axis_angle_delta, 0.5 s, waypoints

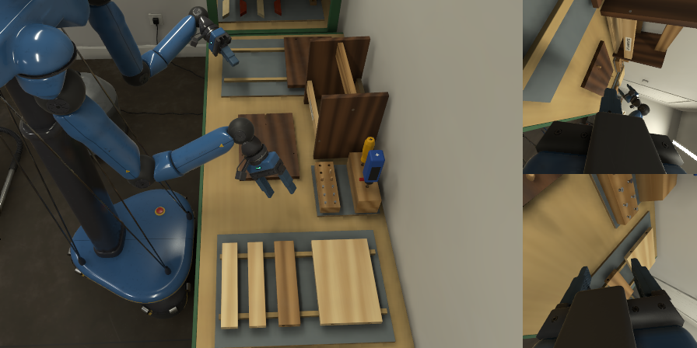R 604 -231 116, 50 -39 -77, 74 -26 62, 75. L 459 319 144, 58 -74 -34, 21 -27 94, 0. Base. Camera 526 -1026 1278, 1 59 -80, 100 -2 0

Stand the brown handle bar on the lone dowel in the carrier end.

right position: 0.4 -17.0 -1.4; rotation: -0.62 0.79 0.05 33.0
left position: 0.0 0.0 0.0
base: 0.0 0.0 0.0
